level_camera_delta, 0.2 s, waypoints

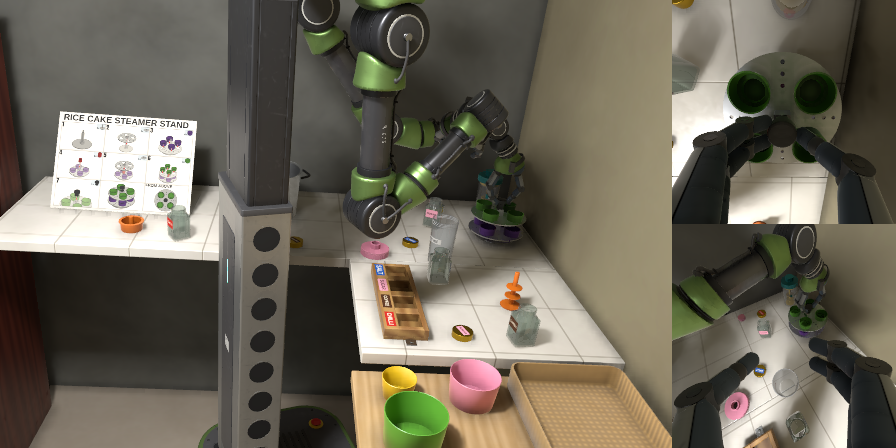R 365 462 1565, 30 64 71, 92 0 -39, 54, tips 0 -36 145, 12 35 147, -12 35 146. L 570 681 1787, 0 100 0, 100 0 -4, 24, tips 0 20 145, 12 -21 146, -12 -20 146. Base. Camera 1708, 3 41 91, 100 -8 0

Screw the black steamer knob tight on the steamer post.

R500500500500500500501t500500500i500500500m500500500 L500499500500549500485t500491497i500508498m500506498 B500500499
